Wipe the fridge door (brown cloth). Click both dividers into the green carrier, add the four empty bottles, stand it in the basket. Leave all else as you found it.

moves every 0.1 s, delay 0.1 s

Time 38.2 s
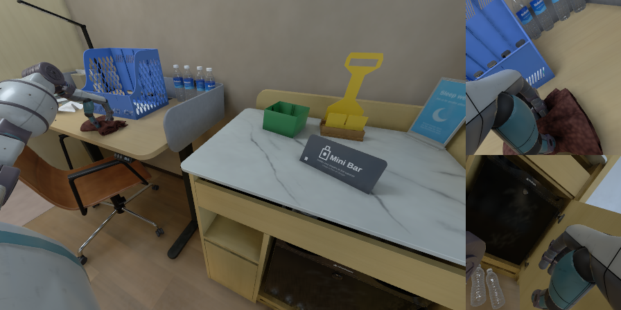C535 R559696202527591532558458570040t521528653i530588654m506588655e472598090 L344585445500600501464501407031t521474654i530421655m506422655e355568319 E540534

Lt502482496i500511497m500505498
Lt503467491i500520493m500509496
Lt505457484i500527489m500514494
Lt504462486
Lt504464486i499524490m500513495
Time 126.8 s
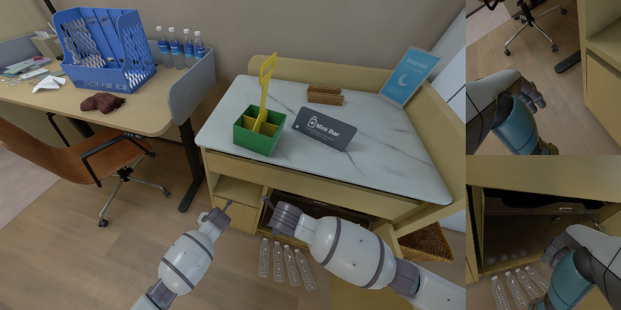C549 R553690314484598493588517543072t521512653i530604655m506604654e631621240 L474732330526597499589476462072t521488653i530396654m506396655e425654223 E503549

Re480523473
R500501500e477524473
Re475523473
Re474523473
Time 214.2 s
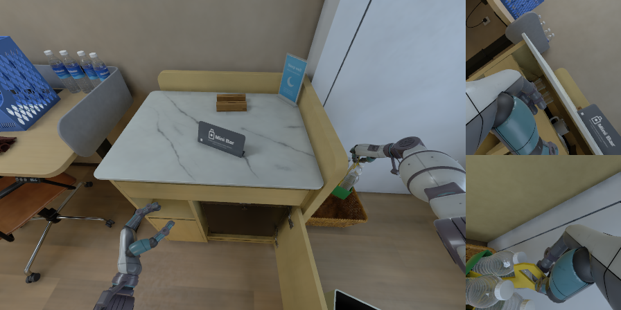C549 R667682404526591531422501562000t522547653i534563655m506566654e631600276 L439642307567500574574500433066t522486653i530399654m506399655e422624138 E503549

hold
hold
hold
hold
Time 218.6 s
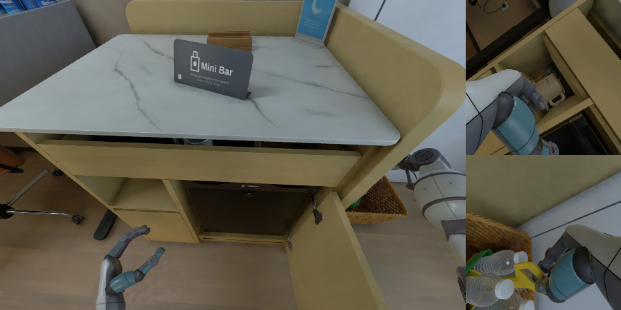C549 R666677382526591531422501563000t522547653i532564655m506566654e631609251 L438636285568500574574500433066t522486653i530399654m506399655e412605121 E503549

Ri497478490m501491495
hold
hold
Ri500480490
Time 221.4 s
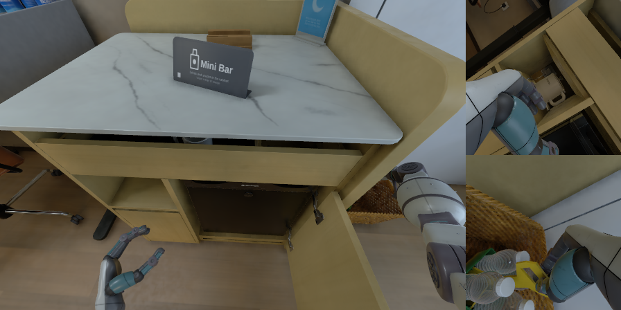C549 R668698384527591532422501562000t521547653i528565655m506565654e623609263 L439636285568500574574500432066t522486653i530399654m506399655e411605121 E503549

R500504500
R500504500i499478490
R500505499
R500505500
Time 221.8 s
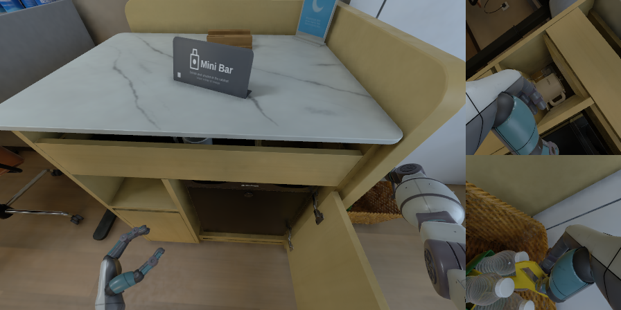C549 R668700384527591532422501562000t522547653i530565655m506566654e622609265 L439636285567500574574500433066t522486653i530399654m506399655e411605121 E503549

R500505500i502479491
R500505500
R499505500
R499505500
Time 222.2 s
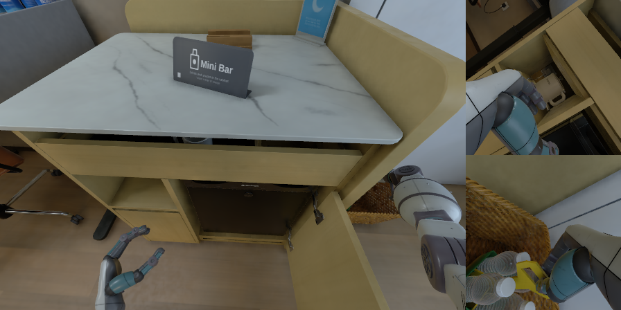C549 R668702384527591533422501562000t520547653i526565655m506565654e621608267 L439636285568500574574500432066t522486653i530399654m506399655e411605121 E503549

R500498499
hold
hold
hold
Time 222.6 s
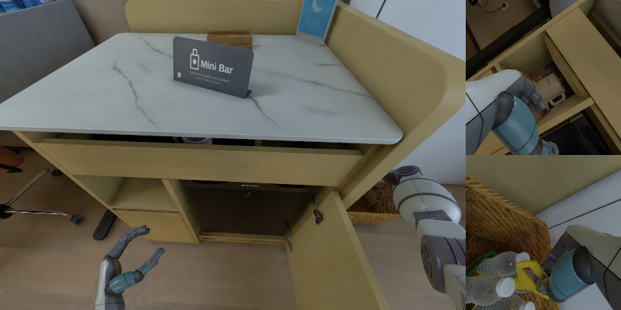C549 R668702384527591532422501562000t521547653i526565655m506565654e621608266 L439636285568500574574500432066t522486653i530399654m506399655e411604121 E503549

hold
hold
R499501500
R499502500
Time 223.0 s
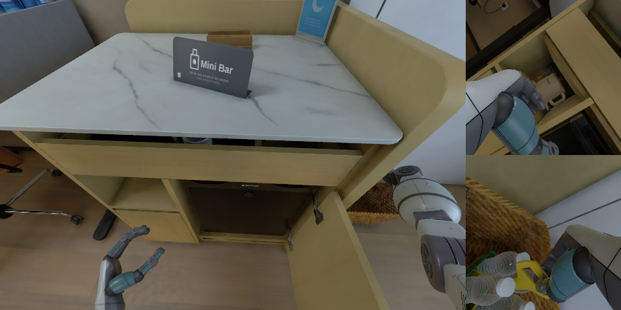C549 R668702384527591532422501562000t521547653i526565655m506565654e621608267 L439636285568500574574500432066t522486653i530399654m506399655e411605121 E503549

R499502500
Rt506529487i502479490m500493496
hold
R500502499
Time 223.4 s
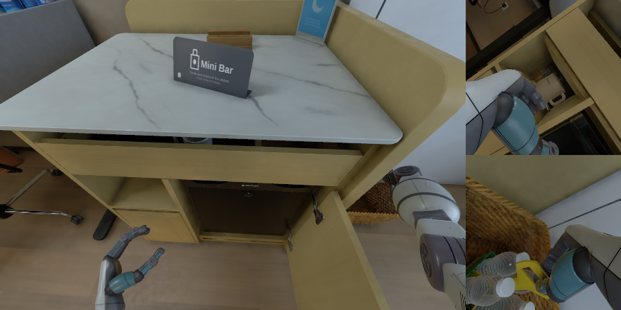C549 R668703384527591533422501562000t522548653i531565655m506565654e621608267 L439636285568500574574500432066t522486653i530399654m506399655e411605121 E503549

Rt503528488i495478490
hold
R500500500500500500500
hold
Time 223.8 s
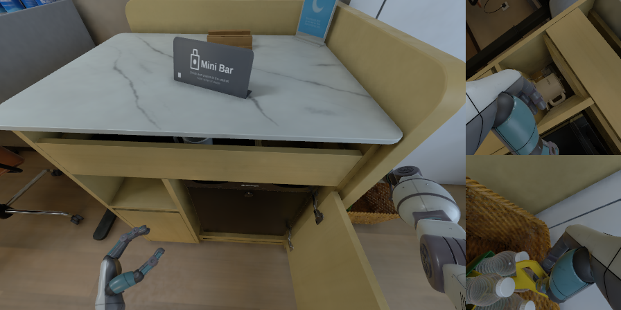C549 R668703384527591533422501562000t521548652i529565655m505566654e621608267 L439636285568500574574500432066t522486653i530399654m506399655e411605121 E503549

hold
hold
R500499500
hold
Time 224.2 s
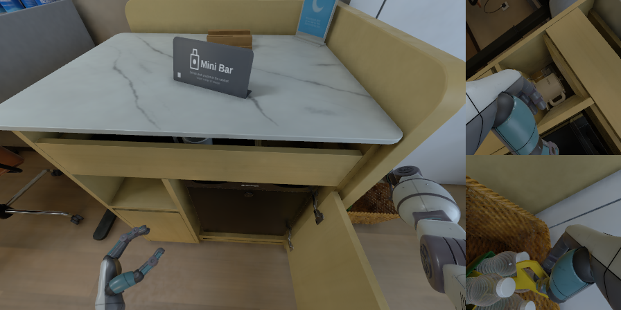C549 R668703384527591533422501562000t521548652i529565655m505566654e621608267 L439636285568500574574500432066t522486653i530399654m506399655e411605121 E503549

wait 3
R500500500t503515495i500487495m501495498
Rt500501500i500499500m500499500
Rt500499500i500501500m500501500
hold
Rt500500499i500501499m500501499
Rt500500499m500501500
Rt500496500i499504500m500505500
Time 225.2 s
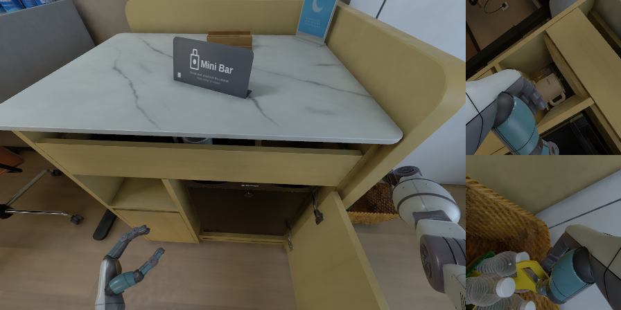C549 R668703384527591533422501562001t520546652i529568655m505568654e621608267 L439636285568500574574500432066t522486653i530399654m506399655e411605121 E503549

Rt501491500i500512499m500510500
Rt501487501i500515499m500512500
Rt501487501i501513500m500512501
Rt500488501i501511501m501511501
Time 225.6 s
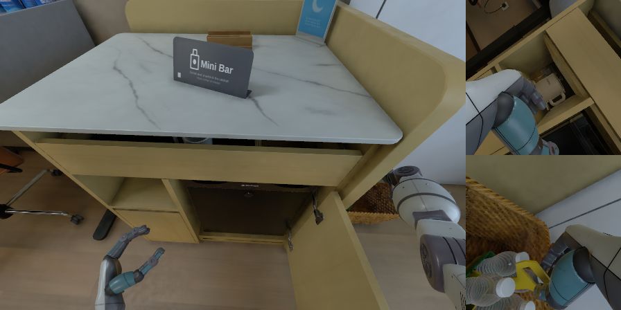C549 R668703384527591533422501562023t521536653i529580654m505579654e621608267 L439636285568500574574500432066t522486653i530399654m506399655e411605121 E503549

Rt500489500i501509500m501510500
Rt500493500
Rt500497500m500504500
hold
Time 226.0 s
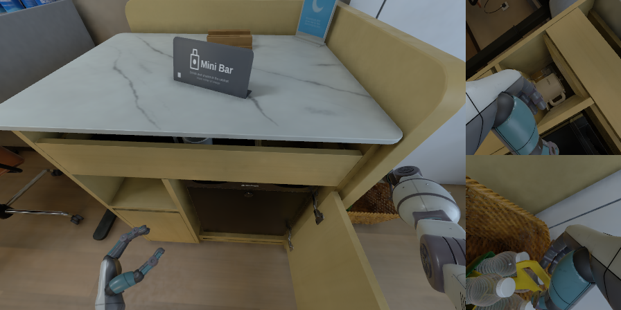C549 R668703384527591533422501562045t521525653i530590654m506590654e621608267 L439636285568500574574500432066t522486653i530399654m506399655e411605121 E503549

Rt500501500
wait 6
R499496499
R497489496
R495481493
R494474491
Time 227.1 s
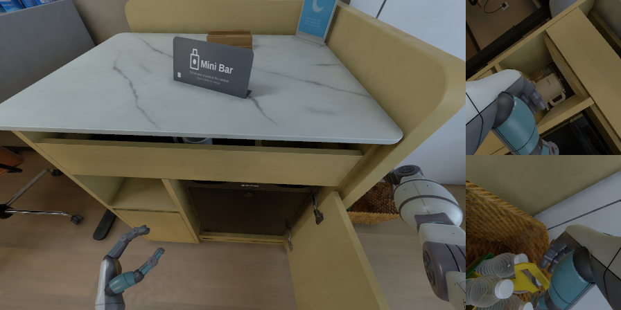C549 R667700383527591532422501563045t521525653i530591654m506591655e622610264 L439636285568500574574500432066t522486653i530399654m506399655e411605121 E503549

R494466492
R494459494500499501500
R496453496
R497451497
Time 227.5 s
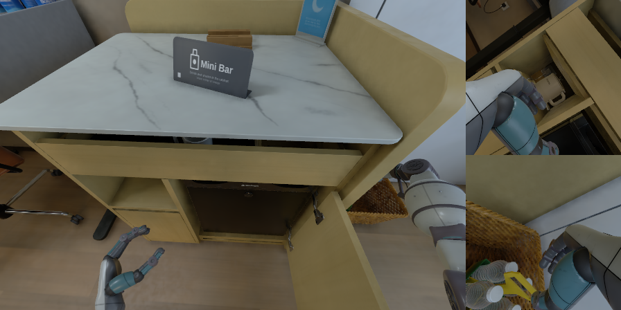C549 R664686380527591532422501562045t521525653i530591654m506591655e627613250 L439636285568500574574500432066t522486653i530399654m506399655e411605121 E503549

R498450496
R498450496
R498459497
R499477499
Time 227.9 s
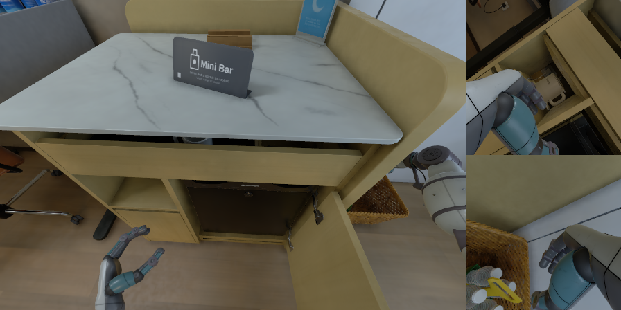C549 R663666378527591532422501562045t521525653i530591654m506591655e634610243 L439636285568500574574500432066t522486653i530399654m506399655e411605121 E503549

hold
hold
hold
hold
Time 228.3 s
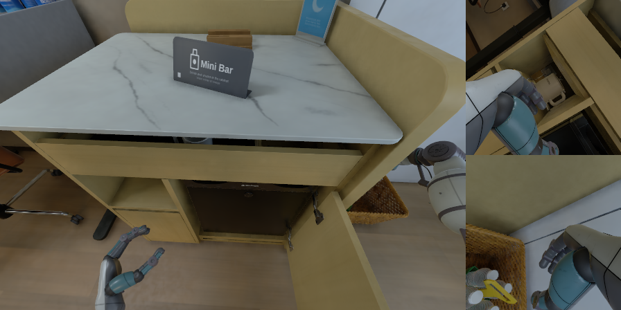C549 R663662378527591532422501562045t521525653i530591654m506591655e636609242 L439636285568500574574500432066t522486653i530399654m506399655e411605121 E503549

hold
hold
hold
hold
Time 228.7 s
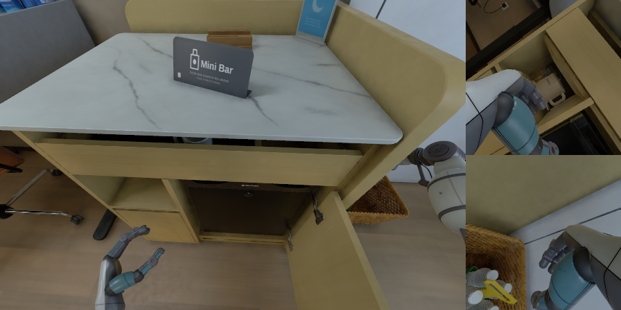C549 R663662378526591532422501562045t521525653i530591654m506591655e636609242 L439636285568500574574500432066t522486653i530399654m506399655e411605121 E503549

hold
hold
hold
hold
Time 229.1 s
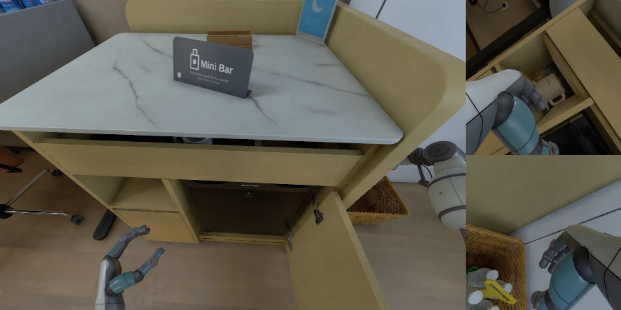C549 R663662378526591532422501562045t521525653i530591654m506591655e636609242 L439636285568500574574500432066t522486653i530399654m506399655e411605121 E503549

done
